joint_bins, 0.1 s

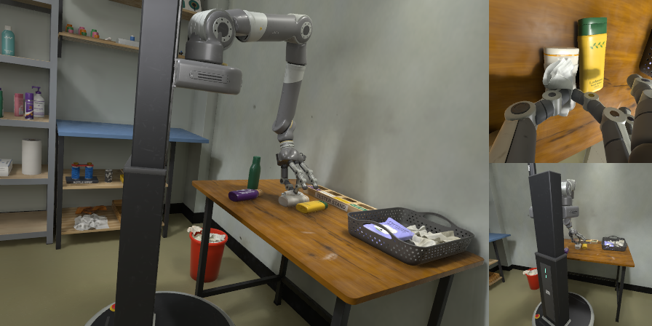R joints -26 70 10 103 118 -44 1, 487 154 821, 16 -42 -89, 33 -83 45, 0, tips 0 -13 175, 30 95 176, 0 9 178, -30 95 176. Torso joints 968. Base. Camera -46 -1096 1162, 23 95 -19, 97 -21 13

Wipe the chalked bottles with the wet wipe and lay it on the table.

129 128 129 125 130 126 125 0 128 128 128 128 128 128 128 128 128 128 128 128 128 128 128 128
